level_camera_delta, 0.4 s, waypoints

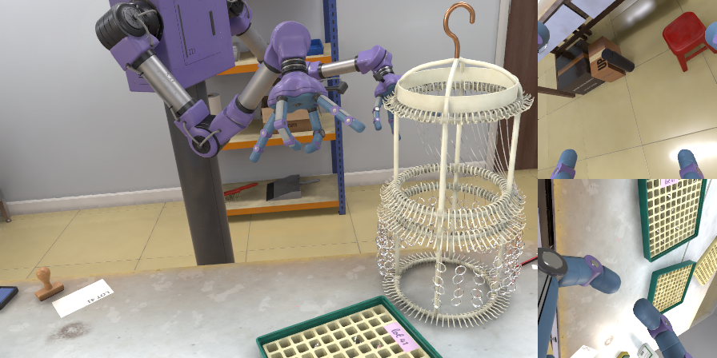R 34 409 1012, 1 82 -57, -60 -45 -66, 26, tips 0 -23 163, 146 0 157, 0 23 163, -146 0 158. L 415 560 1579, 22 64 -74, -96 1 -27, 195, tips 0 110 179, 110 0 179, 0 -110 179, -110 0 179. Camera 1458, -4 42 91, 99 11 0

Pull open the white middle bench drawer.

R446638513503520488501t500500500i499500500m500500500r500500500 L500500500
